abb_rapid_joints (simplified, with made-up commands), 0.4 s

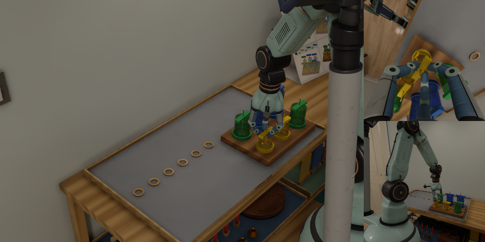R joints 18 6 133 5 33 -25, 303 -103 100, 0 0 -100, 100 5 0, 16, tips 0 -20 147, 12 8 146, -12 7 146. Torso joints 246. Base. Camera -315 882 948, 57 -58 -58, -72 -70 -1
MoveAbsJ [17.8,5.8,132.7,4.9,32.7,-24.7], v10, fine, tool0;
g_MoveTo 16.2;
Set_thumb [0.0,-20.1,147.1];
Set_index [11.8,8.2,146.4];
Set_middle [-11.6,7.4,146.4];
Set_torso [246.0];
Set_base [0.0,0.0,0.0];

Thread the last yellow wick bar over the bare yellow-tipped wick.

MoveAbsJ [17.8,5.8,132.7,4.9,32.6,-24.7], v10, fine, tool0;
g_MoveTo 18.6;
Set_thumb [0.0,-22.4,147.2];
Set_index [13.8,9.3,146.4];
Set_middle [-13.7,8.5,146.4];
Set_base [-0.2,0.2,0.0];
